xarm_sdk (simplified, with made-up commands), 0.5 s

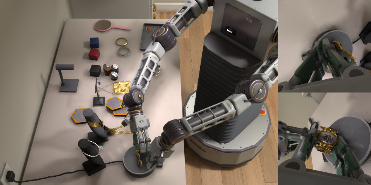R 851 82 88, 46 75 -47, 2 -53 -84, 47. L 866 145 75, 35 -23 -91, 70 -58 42, 4. Camera 1389 686 1432, -42 -49 -76, -73 68 -2
right.set_servo_cartesian([851.1, 81.9, 88.3, -118.9, -15.2, -23.2])
right.set_gripper_position(355)
left.set_servo_cartesian([865.8, 145.2, 74.9, 155.5, -2.4, 51.6])
left.set_gripper_position(28)

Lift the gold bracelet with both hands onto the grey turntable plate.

right.set_servo_cartesian([850.0, 82.1, 88.6, -118.8, -15.1, -23.2])
right.set_gripper_position(432)
left.set_servo_cartesian([865.3, 144.5, 74.7, 155.6, -2.6, 51.7])
left.set_gripper_position(0)
